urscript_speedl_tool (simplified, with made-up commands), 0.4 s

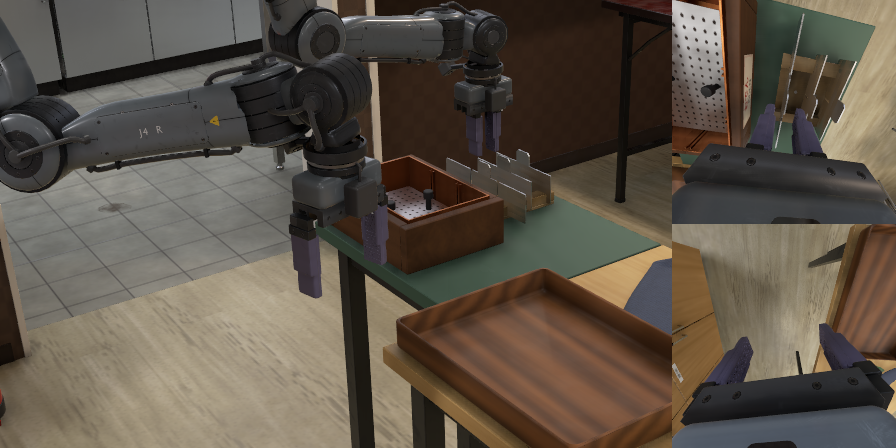R -27 547 1096, 0 100 0, 71 0 70, 94. L 224 686 1835, 0 100 0, 86 0 50, 27. Base. Camera 807, -3 41 91, 100 6 0

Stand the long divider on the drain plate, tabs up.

right: speedl(in_tool([0.000, 0.000, 0.000, 0.00, 0.00, 0.00]), a=5)
right: rq_move(0)
left: speedl(in_tool([0.004, 0.006, 0.080, 0.00, 0.00, 0.00]), a=5)
left: rq_move(182)
set_base([0.000, 0.000, 0.000])
